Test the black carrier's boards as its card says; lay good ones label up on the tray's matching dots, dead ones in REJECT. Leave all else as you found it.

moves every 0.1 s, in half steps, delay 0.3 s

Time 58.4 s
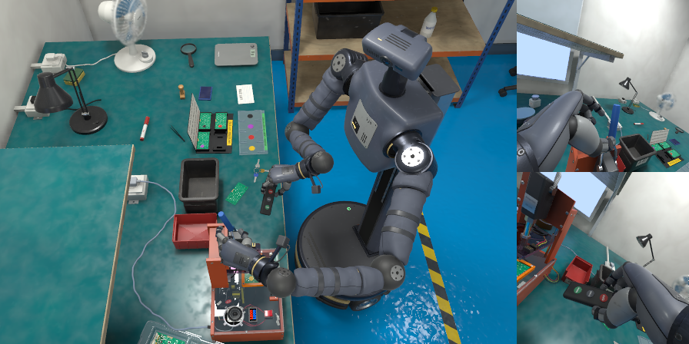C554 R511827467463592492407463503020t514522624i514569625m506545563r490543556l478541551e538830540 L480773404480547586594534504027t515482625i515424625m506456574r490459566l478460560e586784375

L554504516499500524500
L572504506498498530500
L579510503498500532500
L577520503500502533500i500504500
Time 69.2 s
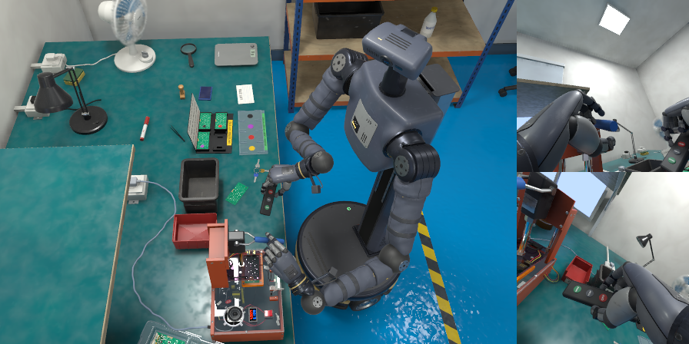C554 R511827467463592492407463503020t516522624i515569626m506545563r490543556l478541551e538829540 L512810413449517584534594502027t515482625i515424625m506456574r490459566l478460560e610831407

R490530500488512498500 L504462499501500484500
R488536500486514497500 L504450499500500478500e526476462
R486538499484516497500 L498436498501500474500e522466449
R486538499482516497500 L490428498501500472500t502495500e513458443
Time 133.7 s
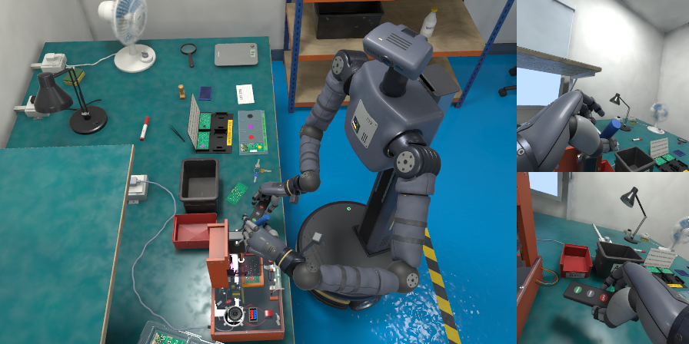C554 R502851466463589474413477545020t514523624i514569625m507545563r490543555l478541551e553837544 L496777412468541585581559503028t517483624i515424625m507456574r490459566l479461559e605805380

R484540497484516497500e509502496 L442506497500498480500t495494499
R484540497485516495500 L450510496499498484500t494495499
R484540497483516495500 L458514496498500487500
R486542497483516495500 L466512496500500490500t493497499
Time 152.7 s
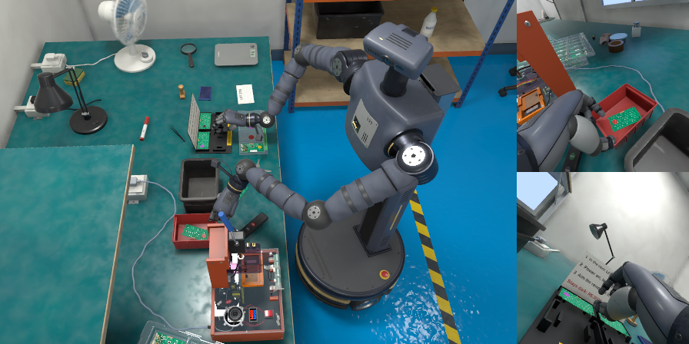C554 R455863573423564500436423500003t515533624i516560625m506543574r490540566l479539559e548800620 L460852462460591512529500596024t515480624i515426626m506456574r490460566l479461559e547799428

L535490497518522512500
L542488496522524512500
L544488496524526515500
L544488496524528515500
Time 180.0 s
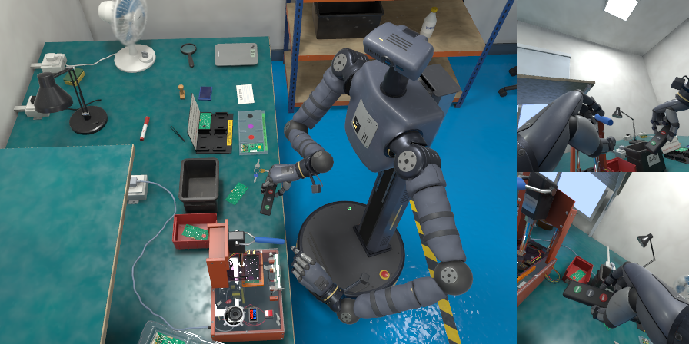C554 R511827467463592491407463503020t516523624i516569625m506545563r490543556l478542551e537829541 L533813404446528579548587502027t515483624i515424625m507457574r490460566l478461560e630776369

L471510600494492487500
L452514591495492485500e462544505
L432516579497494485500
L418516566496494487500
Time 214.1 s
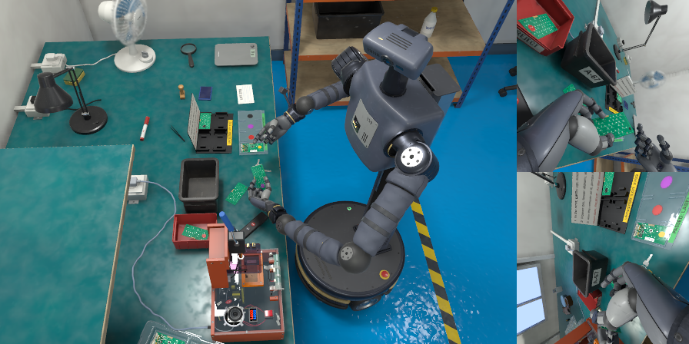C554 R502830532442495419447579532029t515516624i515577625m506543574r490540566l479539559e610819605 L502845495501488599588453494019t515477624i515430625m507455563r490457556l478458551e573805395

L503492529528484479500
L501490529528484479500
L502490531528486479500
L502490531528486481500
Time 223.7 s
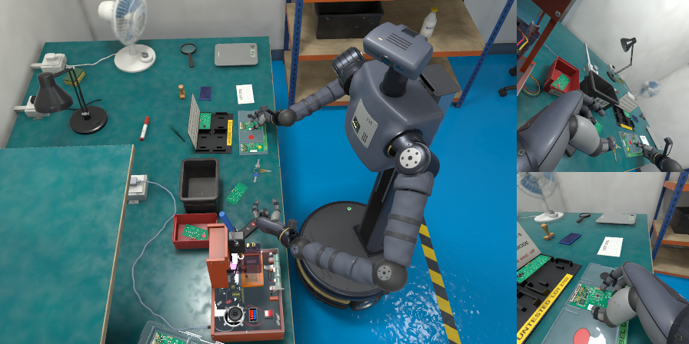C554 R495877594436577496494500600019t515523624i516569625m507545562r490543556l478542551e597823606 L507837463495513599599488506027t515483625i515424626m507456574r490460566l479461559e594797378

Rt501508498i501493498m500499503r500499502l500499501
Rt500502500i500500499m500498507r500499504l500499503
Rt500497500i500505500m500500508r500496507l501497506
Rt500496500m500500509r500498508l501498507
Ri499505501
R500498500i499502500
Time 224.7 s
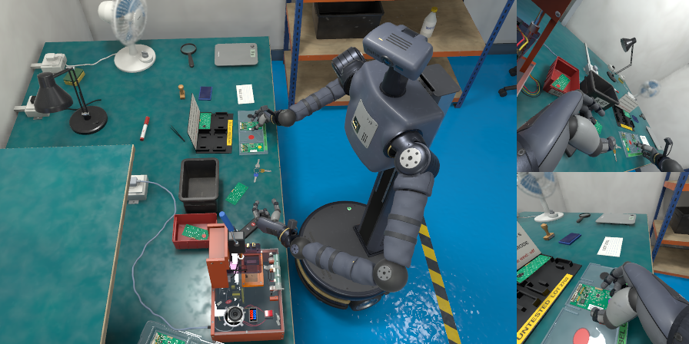C554 R495876594436577496494500600025t515519624i515575625m507544574r490540565l479539559e597823606 L507837463495513599599488506027t515483625i515424626m507456574r490460566l479461559e594797378

R500464500e496488511
R500474500
R500486500
hold
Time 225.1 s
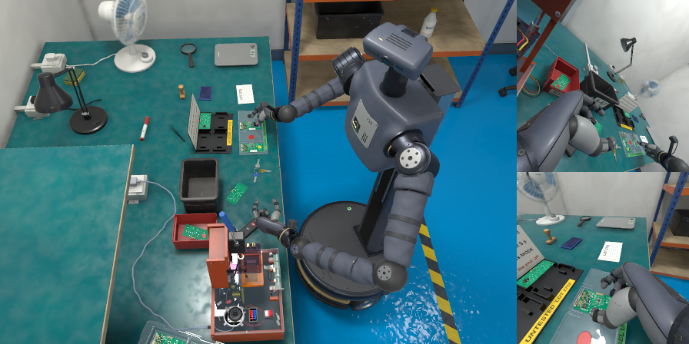C554 R495869594436577496494500600025t515519624i515575625m507544574r490540566l479539559e597821608 L507837463495513599599488506027t515483625i515424626m507456574r490460566l479461559e594797378

hold
hold
R496500501504496501500t500508500i500493500
R489500502510492502500t500512500i501489500
R479498504516486501500t500511500i501489500
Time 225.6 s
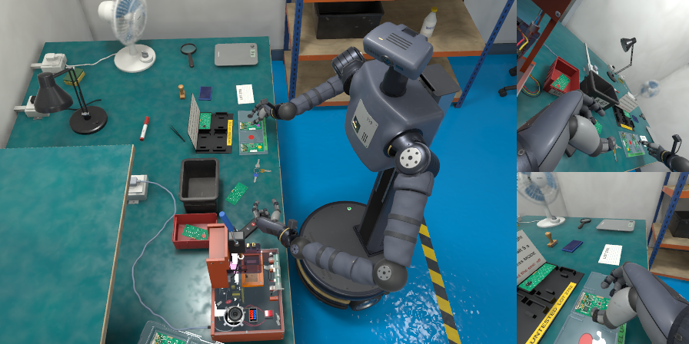C554 R495867594436577496494500600025t515519624i515575625m507544574r490540566l479539559e597821608 L507837463495513599599488506027t515483625i515424626m507456574r490460566l479461559e594797378

R471498505522478502500t500501500i500499500
R466498506526474505500t501508498i501491498m500500498r500500498l500501499e477484524
R466496506527472505500t500503500i500496500m499500500r500500499l500500501e475482526
R466494508527472505500i500497501r500500501l500500501e475482524
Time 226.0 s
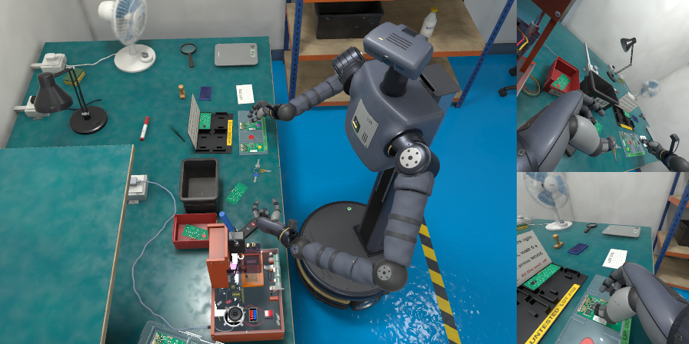C554 R490867595436577498484488598009t515530624i516564625m507544574r490540566l479539559e594819610 L507837463495513599599488506027t515483625i515424626m507456574r490460566l479461559e594797378

R466496508527474505500t499499500i499502500m500500501r500500501e476482520
R466498506527474505500t501510497i502490497m500500498r500500499l501500498
R466498506527472505500t500501500i500499500m501500500r500500499l501500500
R466496508528472503500t500505499i500495499m500500499l500500499
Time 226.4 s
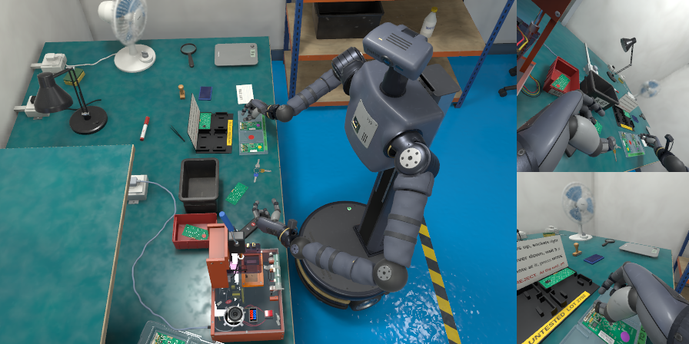C554 R483866597433574501465468588005t515533624i516561625m506544574r490540566l478539560e589816615 L507837463495513599599488506027t515483625i515424626m507456574r490460566l479461559e594797378

R464496507528472503500t501510496i502490496m500500497r500500498l500501498
R464496505527472505500t499497501i499503501m500500501r500500501l500500501
R466496506527472505500m500500502e473480515
R466496508527474505500m500500502e470480517
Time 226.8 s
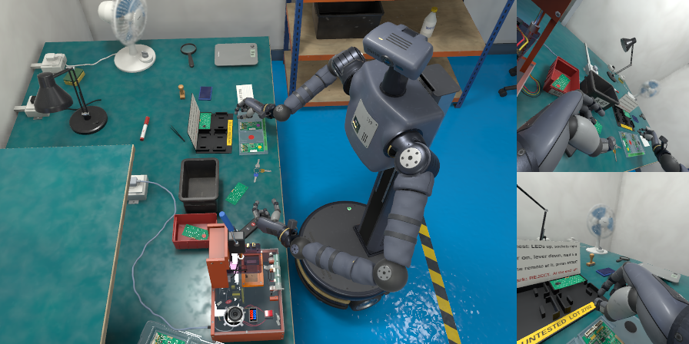C554 R475865598431572502450450571000t516540622i517553623m506544572r490540565l479539558e584812619 L507837463495513599599488506027t515483625i515424626m507456574r490460566l479461559e594797378

R466498508527474505500m500500501
R466498508527472505500
R466496508528472503500i500501500
R466496508528474503500
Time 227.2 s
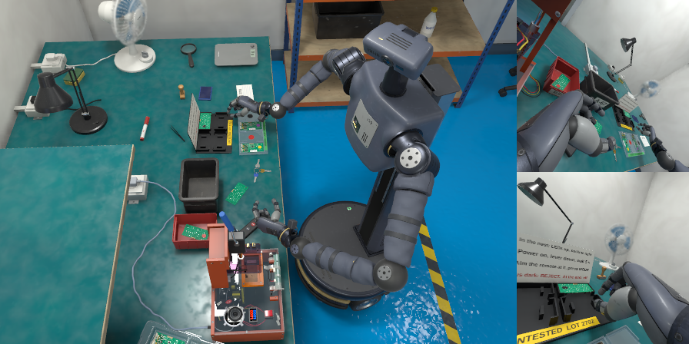C554 R468865600428569502440436548002t515534624i516559625m506544574r490540566l479539560e578809622 L507837463495513599599488506027t515483625i515424626m507456574r490460566l479461559e594797378

R466496508527474505500
R466496508526474505500
R470496506524474503500
R478498506518480503500
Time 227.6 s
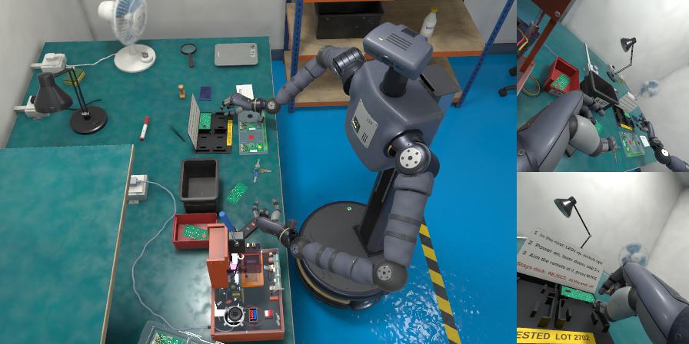C554 R460864601425566502436426521003t515534624i516560625m507544575r490540566l479539560e572806623 L507837463495513599599488506027t515483625i515424626m507456574r490460566l479461559e594797378

R487498504512488502500
R494500501
hold
R500500500500500500500
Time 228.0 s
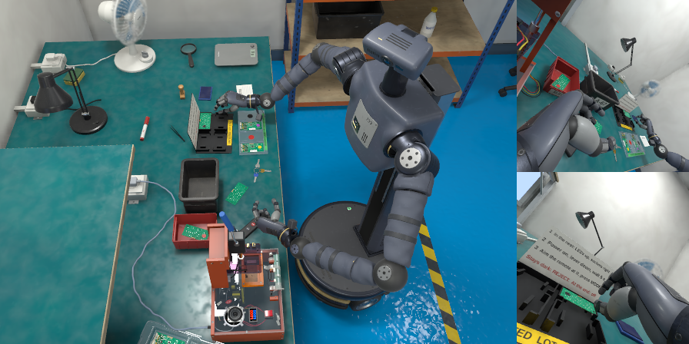C554 R455864602424565500435424501003t515534624i516560625m507544575r490540566l479539560e567803624 L507837463495513599599488506027t515483625i515424626m507456574r490460566l479461559e594797378

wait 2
R496510501
R488520500
R478534498
R472542499500500502500
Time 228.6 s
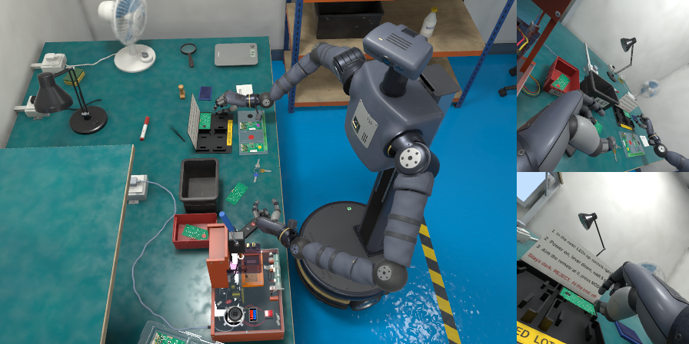C554 R455864602424565500435424500003t515534624i516560625m507544575r490540566l479539560e566804624 L507837463495513599599488506027t515483625i515424626m507456574r490460566l479461559e594797378

R472542499
R472534499
R476520499
R478508500
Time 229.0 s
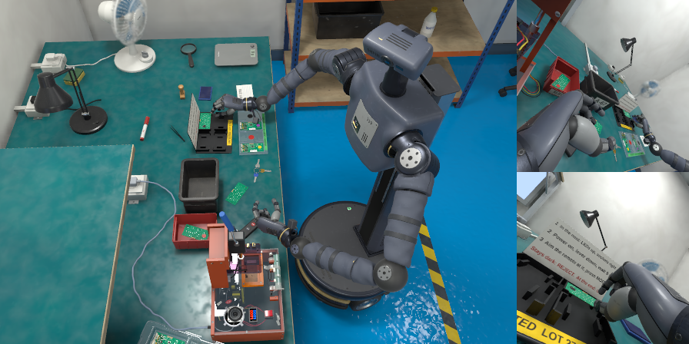C554 R450871602423564500436423500003t515534624i516560625m507544575r490540566l479539560e561811617 L507837463495513599599488506027t515483625i515424626m507456574r490460566l479461559e594797378

R482500501
R484500499
R490500500
hold
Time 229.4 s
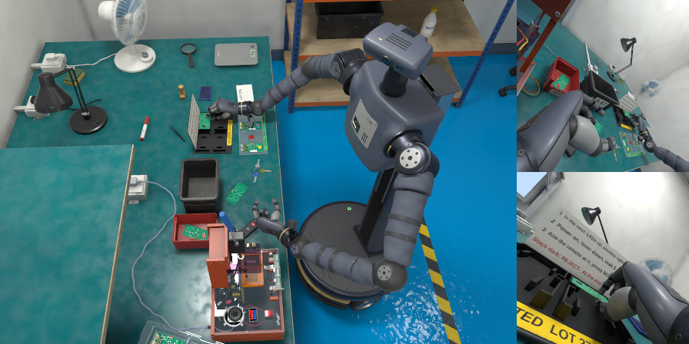C554 R445875602423564500436423500003t515534624i516560625m507544575r490540566l479539560e557813614 L507837463495513599599488506027t515483625i515424626m507456574r490460566l479461559e594797378

Rt501499500
hold
Rt500503500i500497500
Ri500496500
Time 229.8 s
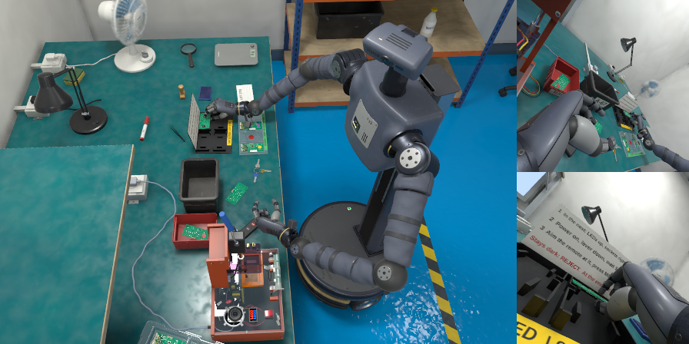C554 R443875602423564500436423500003t515534624i516560625m507544575r490540566l479539560e556814613 L507837463495513599599488506027t515483625i515424626m507456574r490460566l479461559e594797378

Rt500504500i501496500
Rt500504500i501495500
Ri500496500
Rt500503500
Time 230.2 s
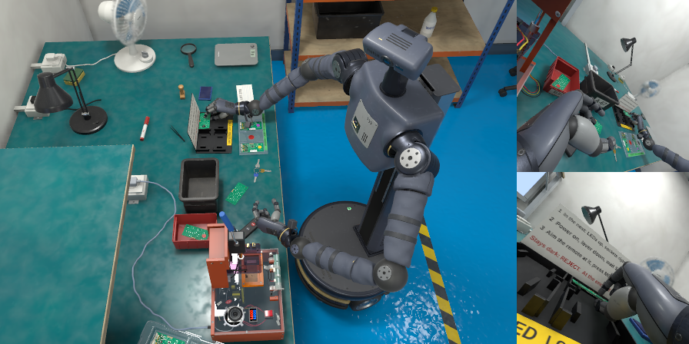C554 R443875602423564500436423500000t515536624i516557625m507544575r490540566l479539560e556814613 L507837463495513599599488506027t515483625i515424626m507456574r490460566l479461559e594797378

Rt500502499i500497499m500500499l500500499
Rt501506498i502493497m500500497r500500498l500501498
Rt501510496i502488495r500500497l501500497
Ri502489496m500500497r500500497l501501497
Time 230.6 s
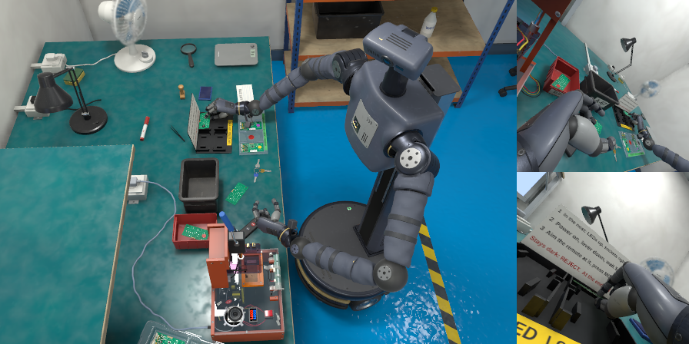C554 R443875602423564500436423500000t515538624i516555626m507544575r490540566l479539560e556814613 L507837463495513599599488506027t515483625i515424626m507456574r490460566l479461559e594797378

R502498500m500500497r500500497
R502488500i502489496m500500497r500500497l501500498
R500474500m500500497r500500497l500500498
R500460500m500500497r500500497l500500498
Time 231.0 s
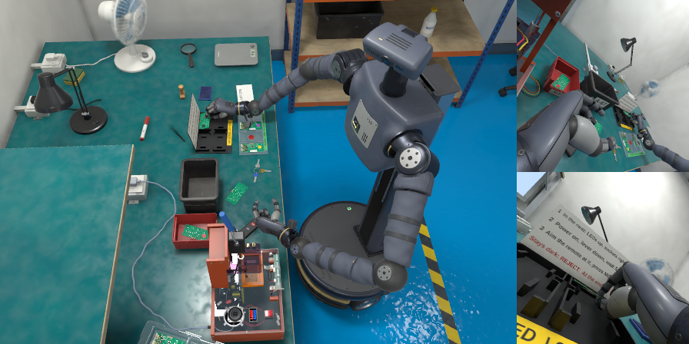C554 R443875602423564500436423500000t515540623i516554625m507544571r490540563l479540557e556813613 L507837463495513599599488506027t515483625i515424626m507456574r490460566l479461559e594797378

R503452496
R516450479504498503500m500500497r500501497l500501498
R533458455505496507500
R547470434508494510500m500500497l500501498
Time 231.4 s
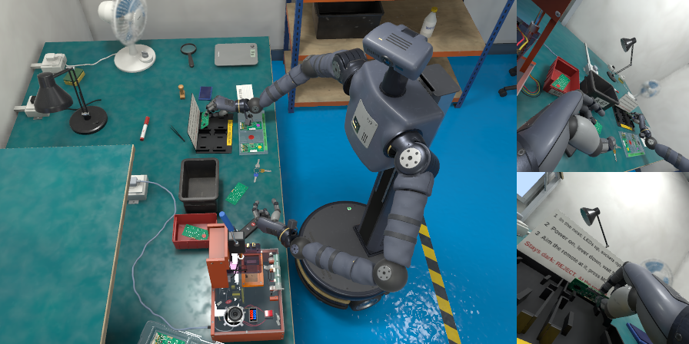C554 R443868602423564500436423500000t515541623i517553625m507544567r490540560l479540554e559810617 L507837463495513599599488506027t515483625i515424626m507456574r490460566l479461559e594797378

R556482419510494512500
R562488412510494514500m500501498r499501499l500501499
R562488412508494514500
R561488414508494514500
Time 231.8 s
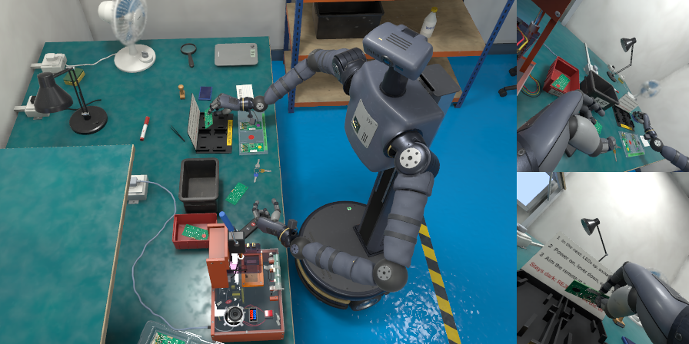C554 R450860592420560501440420494000t515541623i517553625m507544564r490541557l478541552e566809620 L507837463495513599599488506027t515483625i515424626m507456574r490460566l479461559e594797378

R563488414510492512500r500502499
R561488414510492512500
R562488412510494514500
R560488412510494514500
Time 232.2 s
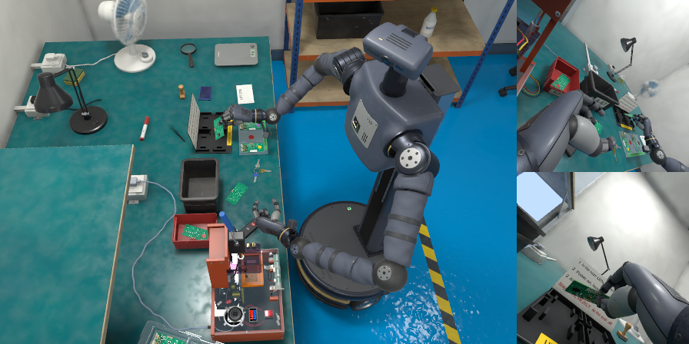C554 R464858573415552501448415486000t515541623i517553625m507545563r490542556l478542551e573814617 L507837463495513599599488506027t515483625i515424626m507456574r490460566l479461559e594797378

R558488411510492512500
R556486411510492514500
R554486409510494514500
R550486408510494514500
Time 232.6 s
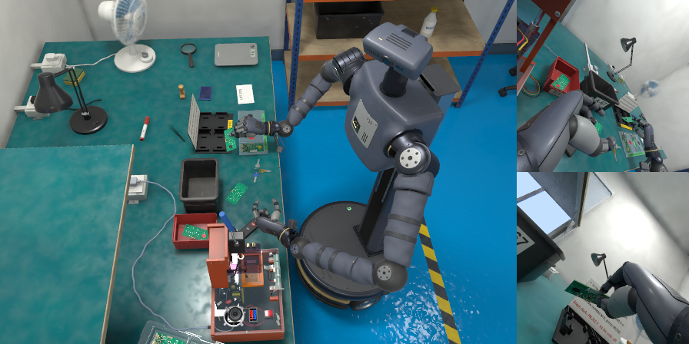C554 R476854554410544501457412478000t515541623i517553625m507545563r490543556l478542551e579820612 L507837463495513599599488506027t515483625i515424626m507456574r490460566l479461559e594797378

R548486407510492514500
R546488407510492514500
R545488405510492512500
R543488404510492512500
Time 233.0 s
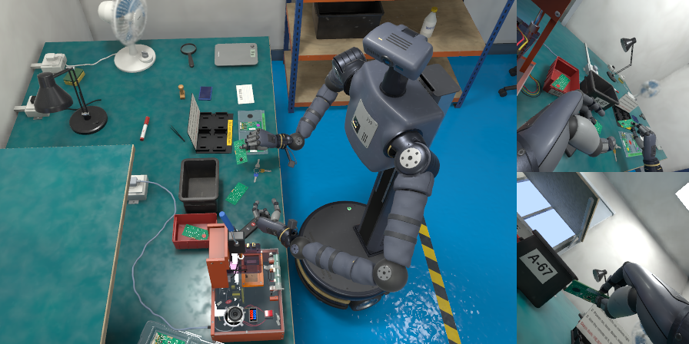C554 R488851535406534500467411469000t515541623i517553625m507545563r490543556l478542551e583827603 L507837463495513599599488506027t515483625i515424626m507456574r490460566l479461559e594797378

R541486404511492514500
R539486404511492514500
R537486403510492514500
R537486403510492514500
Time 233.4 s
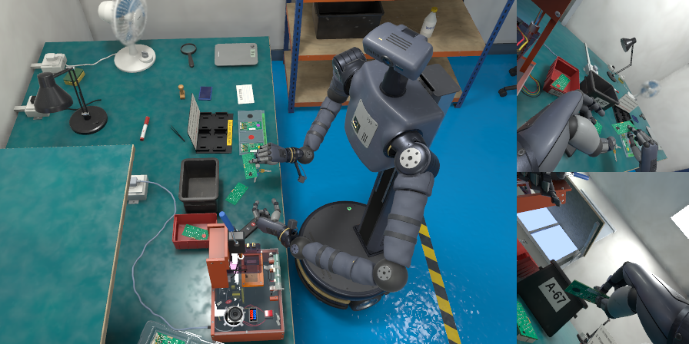C554 R497848514403525497478411461000t515541623i517553625m507545563r490543556l478542551e585834592 L507837463495513599599488506027t515483625i515424626m507456574r490460566l479461559e594797378

R537486403511492514500
R536488407511492514500e502518437
R533488415510494512500
R525490435507496507500
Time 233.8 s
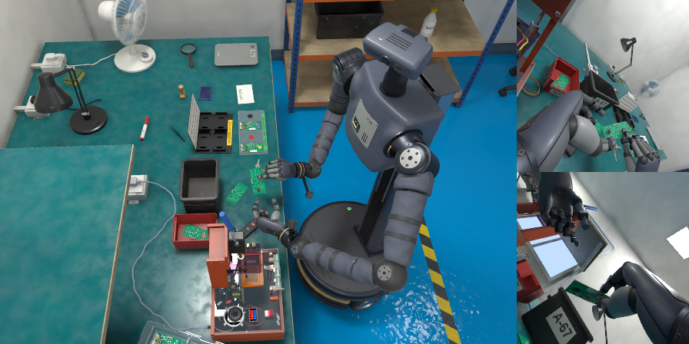C554 R505845493401515494490412453000t515541623i517553625m507545563r490543556l478542551e584839579 L507837463495513599599488506027t515483625i515424626m507456574r490460566l479461559e594797378

R516494460503496505500
R507498483
Rt502507498
hold
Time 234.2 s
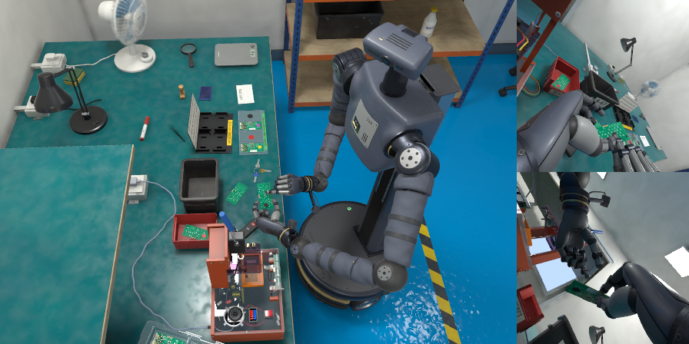C554 R511842477401508491498415447000t515541623i517553625m507545563r490543556l478542551e584841569 L507837463495513599599488506027t515483625i515424626m507456574r490460566l479461559e594797378

hold
R500500500 L502506502502500498500
L503514507507500497500
L504524513513502494500
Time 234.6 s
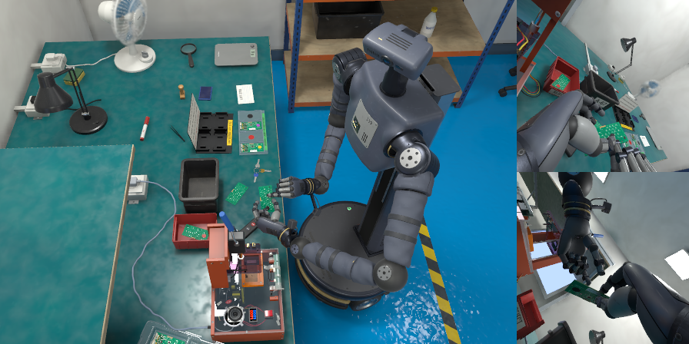C554 R512842475401507490499415447000t515541623i517553625m507545563r490543556l478542551e584841569 L507837463495513599599488506027t515483625i515424626m507456574r490460566l479461559e594797378

L505532517518502493500
L505532517516500493500
L505526515511500496500
L502518513
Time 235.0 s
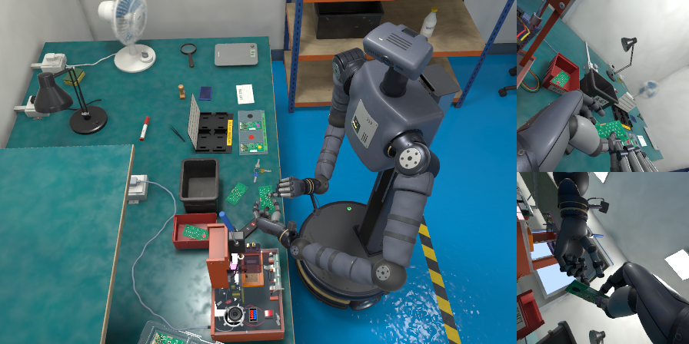C554 R512842475401507490499415447000t515541623i517553625m507545563r490543556l478542551e584841569 L508840465496506600599485504027t515483625i515424626m507456574r490460566l479461559e593801381

L500510508502500498500
L501504504
L502502502500500500500
hold
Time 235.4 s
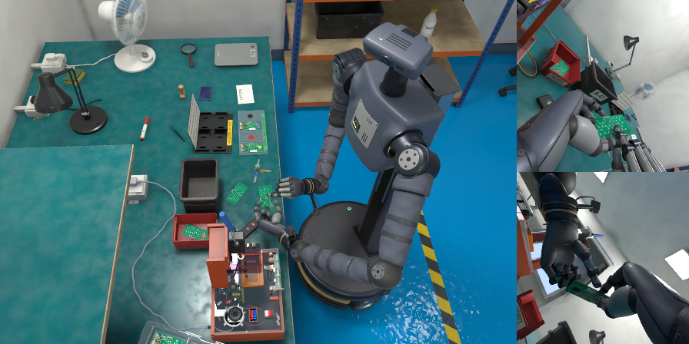C554 R512842475401507490499415447000t515541623i517553625m507545563r490543556l478542551e584841569 L508845468497499600598482503027t515483625i515424626m507456574r490460566l479461559e593805384

L500500500
Lt500495500i500505500
Lt500487500i500513500
Lt500491500
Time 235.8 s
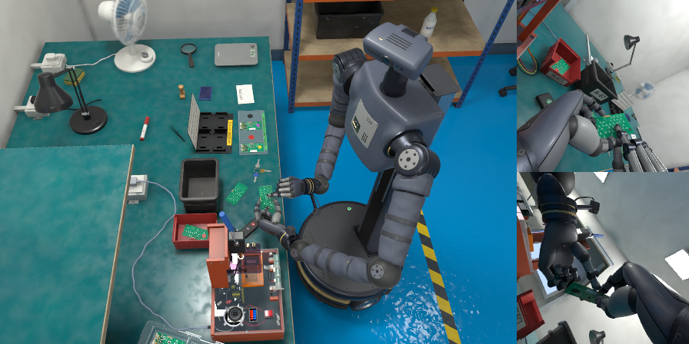C554 R512842475401507490499415447000t515541623i517553625m507545563r490543556l478542551e584841569 L509845468496499600598482503027t515483625i515424626m507456574r490460566l479461559e593806384

Lt501492498i501508498m500500499r500500499
Lt501492497i502508497m500500497r500500497l500500497
Lt501491497i502509497l501500497
Lt500489497i501511497m500500497r500500497
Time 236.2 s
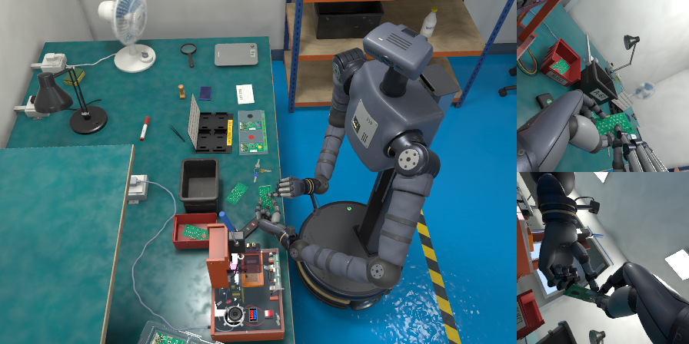C554 R512842475401507490499415447000t515541623i517553625m507545563r490543556l478542551e584841569 L509845468496499600598482503017t515476625i515431627m507456574r490460566l479461559e593805384

Lt500488498i501512497m500500497r500500497l501499498
Li501513497m500500497l500499498
Rt502505498i501492497 Lt501487497m500500497r500500497l500500498
Rt500502499i500497499 Lm500500497r500500497l500500498
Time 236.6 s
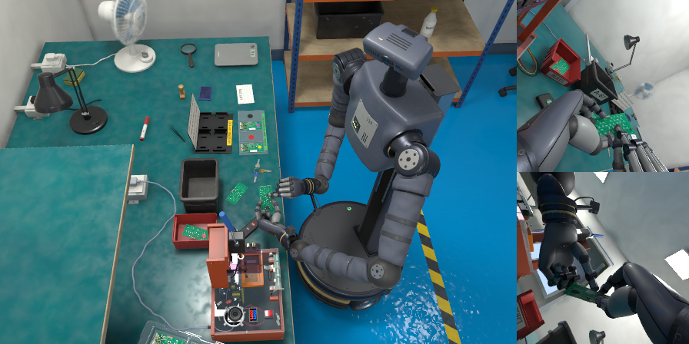C554 R512842475401508490499415447000t515541623i517553625m507545563r490543556l478542551e584841569 L509845468496499600598482503018t515477624i515430625m507456570r490460562l479461556e593805384

R502500500t500499500i500501500 Lm500500497l500499498
Rt500498500i500502500
R506498501t500497500i500503500 Lm500500497r500499498l500499498
R516496501t501496500i500504500
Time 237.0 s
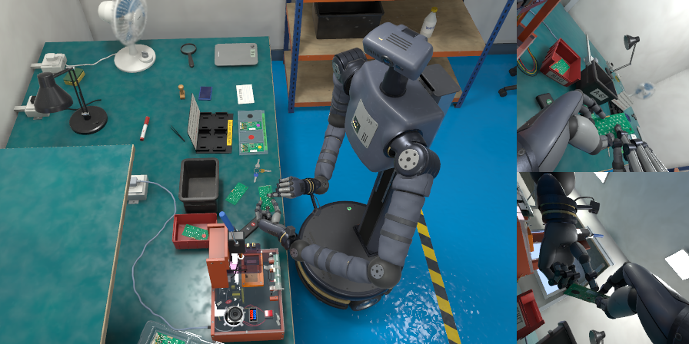C554 R512842475401507490499415447000t515540623i516553625m507545563r490543556l478542551e584841569 L509845468496499600598482503018t515476624i515430626m507456566r490460559l479460553e593805384

R532496502t500487501i499513500m500499505r500498503l501498502
R548494503t500479501i499521500m500499504r500499503l500499502 Li502514496m500499499r499499499l500499499
R560492503t500477501i499523500m500499507r500498506l501498505 L500498498
R555490502i499516500m500500506r500499504l500500504e511496514 L505490487496500501500
